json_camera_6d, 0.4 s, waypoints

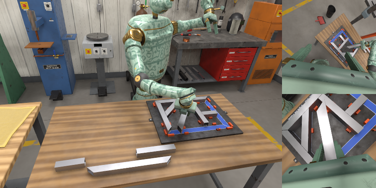R 256 112 1033, 17 50 85, 92 22 -32, 32. L 507 -438 1239, 20 98 0, -69 14 -71, 110. Base. Camera 739, 3 -84 -54
{"right": {"position": [0.256, 0.112, 1.033], "rotation": [0.348, -0.835, 0.427, 0.922, 0.221, -0.319], "gripper": 0.032}, "left": {"position": [0.507, -0.438, 1.239], "rotation": [0.692, -0.135, -0.709, -0.695, 0.143, -0.705], "gripper": 0.110}, "base": [0.000, 0.000, 0.000]}

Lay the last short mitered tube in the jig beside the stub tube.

{"right": {"position": [0.256, 0.111, 1.033], "rotation": [0.348, -0.835, 0.427, 0.922, 0.221, -0.319], "gripper": 0.000}, "left": {"position": [0.507, -0.438, 1.239], "rotation": [0.692, -0.136, -0.709, -0.695, 0.142, -0.705], "gripper": 0.110}, "base": [0.003, -0.028, 0.196]}
